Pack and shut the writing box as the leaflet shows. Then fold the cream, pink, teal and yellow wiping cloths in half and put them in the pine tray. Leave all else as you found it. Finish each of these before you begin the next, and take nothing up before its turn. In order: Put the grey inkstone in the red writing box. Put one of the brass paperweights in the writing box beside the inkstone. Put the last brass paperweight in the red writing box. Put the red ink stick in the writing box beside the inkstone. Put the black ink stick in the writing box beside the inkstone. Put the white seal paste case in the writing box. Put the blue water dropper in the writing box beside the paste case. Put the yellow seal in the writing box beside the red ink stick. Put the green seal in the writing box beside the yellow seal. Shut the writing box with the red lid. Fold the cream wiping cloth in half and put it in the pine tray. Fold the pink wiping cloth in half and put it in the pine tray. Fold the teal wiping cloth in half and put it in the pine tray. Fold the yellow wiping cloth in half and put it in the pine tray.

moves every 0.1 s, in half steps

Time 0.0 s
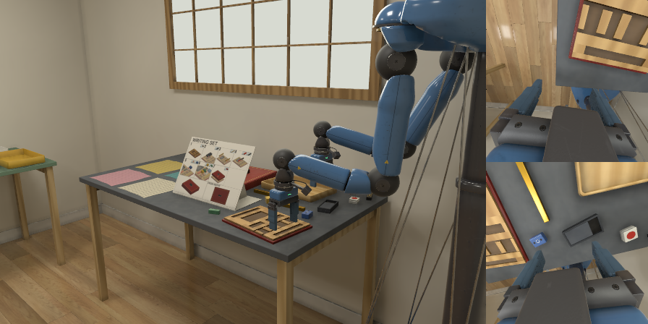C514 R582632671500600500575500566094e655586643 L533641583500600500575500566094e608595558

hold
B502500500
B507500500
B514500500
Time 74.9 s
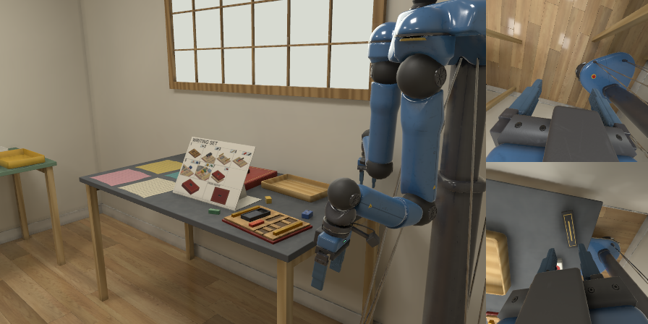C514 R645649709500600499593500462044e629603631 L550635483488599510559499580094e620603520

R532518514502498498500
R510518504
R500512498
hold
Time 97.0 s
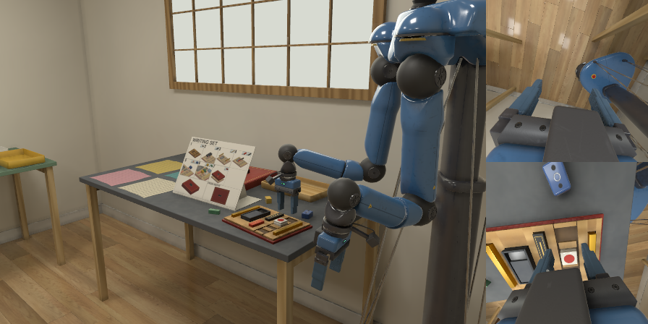C514 R544648635500600499571500430056e621604622 L550635483488599510559499580094e620603520

R559500551500484500500
R559500551502484500500
R559500551502484500500
R557500551502486498500
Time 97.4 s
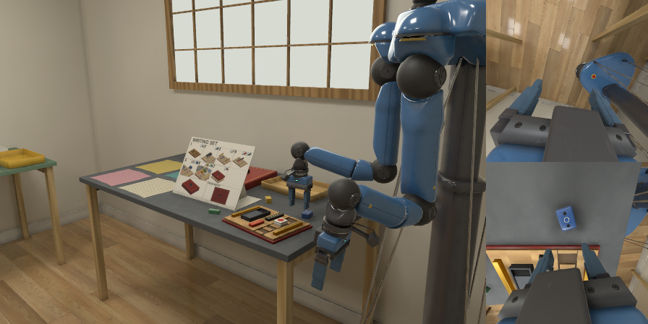C514 R557648647499600500579500439056e631604620 L550635483488599510559499580094e620603520

R550506545500488498500
R540512536500490500500
R522516520502494500500
R508518508
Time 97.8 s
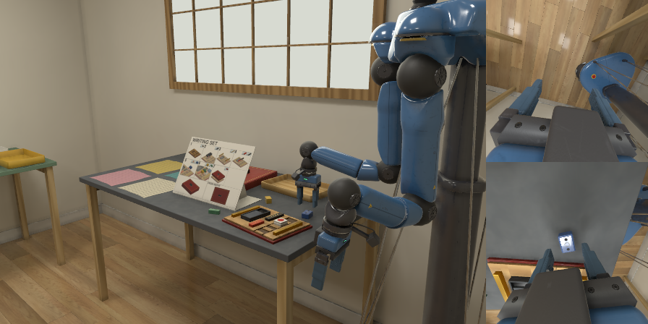C514 R565650654500600500584500445056e635604617 L550635483488599510559500580094e620603520

R500512500
R498504500500500500500
hold
R500498500
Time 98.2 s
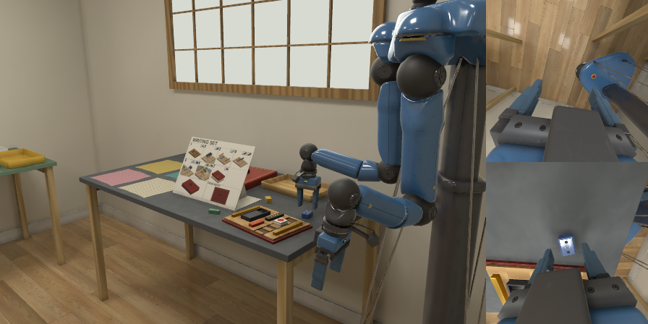C514 R565652655500600500584500445056e635604617 L550635483488599510559499580094e620603520

hold
hold
R500508498
R500520498
R502530500
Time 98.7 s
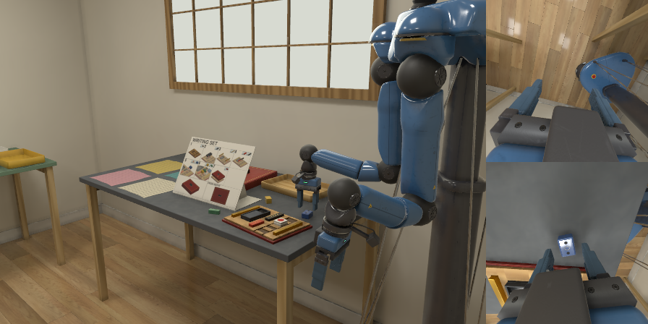C514 R565654654500600500584500445056e635604617 L550635483488599510559499580094e620603520

R502536500
R500530500
R500522500
hold
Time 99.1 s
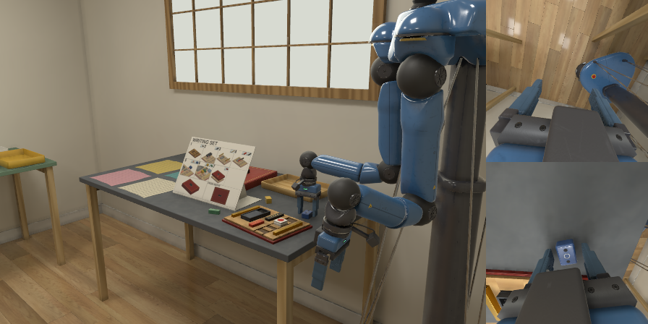C514 R565661654500600500584500445056e636603617 L550635483488599510559500580094e620603520

hold
R500500500
hold
R500500500500500500460
R500500500500500500460
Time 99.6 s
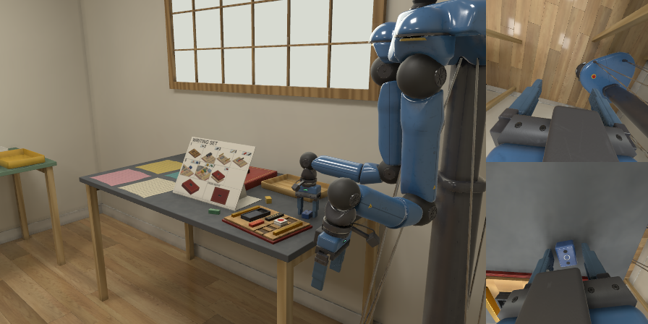C514 R566661654500600500584500445056e636603616 L550635483488599510559500580094e620603520

R500500500500500500460
hold
R500498500500500500460
R500498500500500500466
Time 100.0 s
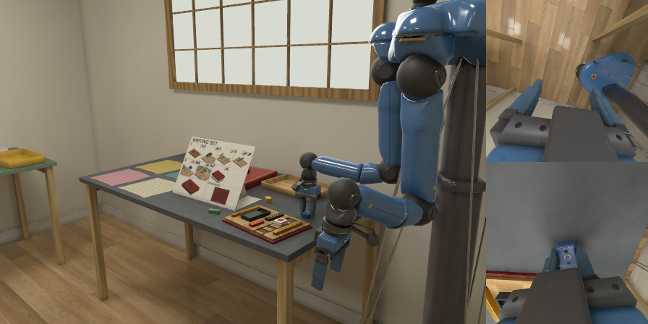C514 R565661654500600500584500445033e636603616 L550635483488599510559499580094e620603520

hold
R500500500
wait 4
R500490500500496500500
R500480498500490500500
